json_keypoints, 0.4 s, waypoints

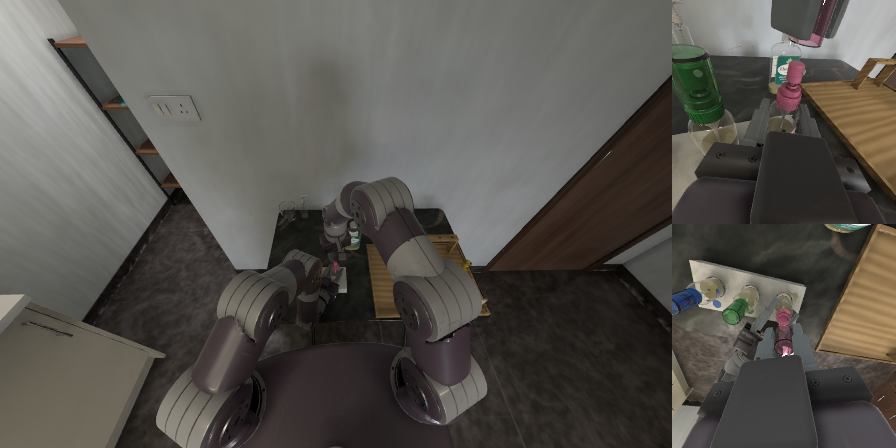R 469 -51 196, 1 0 -100, 31 -95 1, 25. L 470 -51 93, 85 -50 -18, -51 -86 0, 39. Base. Head -6 49. Camera 20 -8 888, 66 -7 -75, -10 -100 0
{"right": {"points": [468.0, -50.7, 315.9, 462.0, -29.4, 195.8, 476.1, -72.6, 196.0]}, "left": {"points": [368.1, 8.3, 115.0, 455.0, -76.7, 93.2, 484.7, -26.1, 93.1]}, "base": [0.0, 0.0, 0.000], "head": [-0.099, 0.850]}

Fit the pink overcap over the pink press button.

{"right": {"points": [467.6, -51.0, 279.8, 465.5, -40.7, 159.9, 471.7, -59.7, 159.8]}, "left": {"points": [368.2, 8.1, 115.1, 457.6, -72.6, 93.3, 482.2, -30.8, 93.2]}}
